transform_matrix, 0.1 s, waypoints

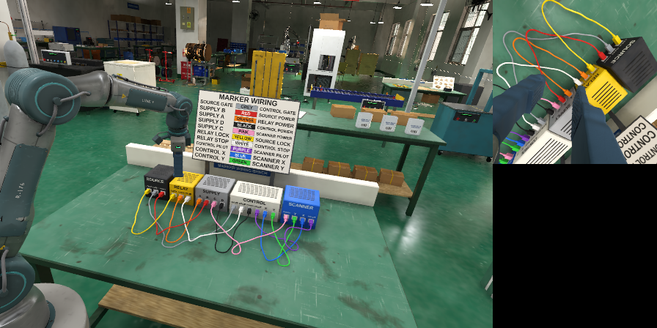R 530 -294 1024, 19 5 -98, 95 23 19, 45. Base. Camera -406 -516 1481, 91 -3 -41, 0 -100 8
matrix: -0.237 0.954 0.185 0.530 0.971 0.231 0.054 -0.294 0.009 0.193 -0.981 1.024; gripper: 0.045
base: 0.000 0.000 0.000

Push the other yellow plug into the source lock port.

matrix: 0.101 0.968 0.228 0.503 0.995 -0.100 -0.019 -0.357 0.004 0.229 -0.973 1.060
base: 0.000 0.001 0.000
